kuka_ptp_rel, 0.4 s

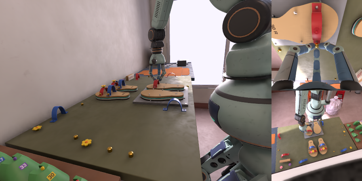R joints 36 24 121 11 28 -14, 314 -248 66, 0 0 -100, 86 -52 0, 12, tips 0 -14 146, 13 8 146, -11 6 145. Torso joints 261. Base. Camera 161 571 254, 33 -90 -29, -94 -32 -8

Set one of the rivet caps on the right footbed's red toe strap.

PTP_REL {A1 0.01, A2 0.26, A3 0.03, A4 0.11, A5 -0.28, A6 -0.14}
GRIP(8.8)
